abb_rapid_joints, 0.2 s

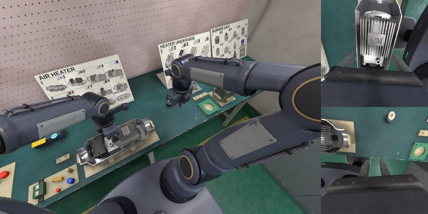R joints 12 -7 10 120 -21 67 -4, 311 -280 192, 0 0 -100, 16 -99 0, 30. L joints -26 27 12 111 -26 56 -34, 355 24 130, 0 -1 -100, -100 -3 0, 108. Torso joints 517. Base. Head -29 53. Camera 36 -37 672, 52 -29 -80, -49 -87 0
T_ROB_R: MoveAbsJ [11.8,-6.6,9.7,119.6,-20.6,67.2,-3.5], vmax, fine, tool0;
T_ROB_R: g_MoveTo 29.6;
T_ROB_L: MoveAbsJ [-25.8,27.4,12.2,111.5,-25.6,56.4,-34.2], vmax, fine, tool0;
T_ROB_L: g_MoveTo 107.9;
Set_torso [516.6];
Set_base [0.0,0.0,0.0];
Set_head [-29.1,53.3];

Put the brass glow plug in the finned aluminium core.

T_ROB_R: MoveAbsJ [11.8,-6.5,9.8,119.6,-20.7,67.3,-3.5], vmax, fine, tool0;
T_ROB_L: MoveAbsJ [-25.7,23.1,10.8,111.7,-23.4,59.4,-29.0], vmax, fine, tool0;
T_ROB_L: g_MoveTo 67.9;
Set_base [0.0,-0.1,0.0];
